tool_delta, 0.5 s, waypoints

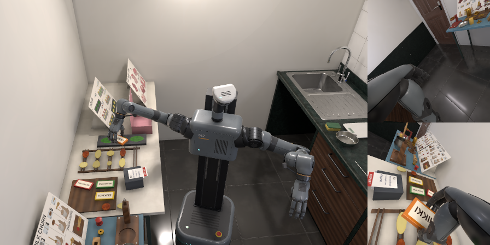R -385 1274 1465, 0 100 0, -47 0 -88, 50, tips 17 12 123, 26 79 125, 6 78 124, -15 78 121. L 554 1185 901, 0 100 0, 23 0 97, 96, tips 17 13 122, 29 -106 123, 6 -107 125, -18 -107 121. Base. Camera 1475, 2 61 79, 100 -3 0

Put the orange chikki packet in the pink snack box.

R502309438501500542485t501517498i499490499m500495499r500498500 L500500500 B500500500
